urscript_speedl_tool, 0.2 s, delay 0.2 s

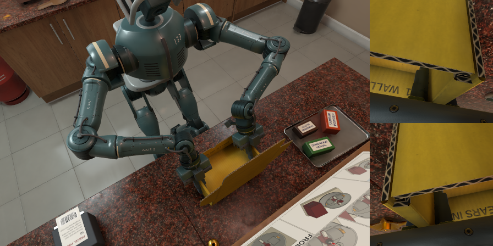R 24 806 244, 27 86 -43, 85 -1 53, 9. L 225 804 366, 27 86 -44, 85 0 53, 9. Base. Camera 849, -4 84 55, 100 5 0

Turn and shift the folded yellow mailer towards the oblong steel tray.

speedl(in_tool([0.000, 0.000, 0.000, 0.00, 0.00, 0.00]), a=5) # right
rq_move(244) # right
speedl(in_tool([0.000, 0.000, 0.000, 0.00, 0.00, 0.00]), a=5) # left
rq_move(244) # left
set_base([0.029, 0.100, -0.17])
